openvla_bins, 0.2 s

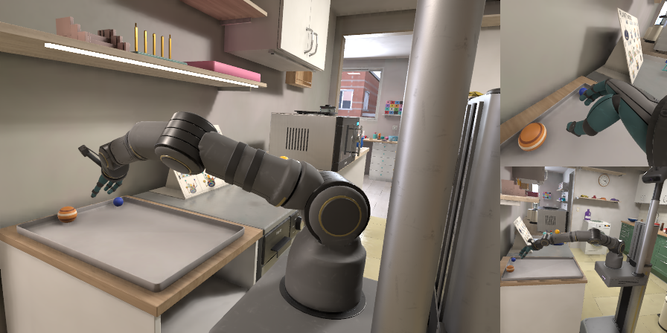R -436 74 888, -66 70 27, 21 -17 96, 46, tips 13 10 104, 18 69 106, 4 69 105. Base. Camera 348, 5 -98 -18

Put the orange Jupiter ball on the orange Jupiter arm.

107 141 119 129 113 132 163 128 126 128 128 129 128 128 130 128 128 128 128
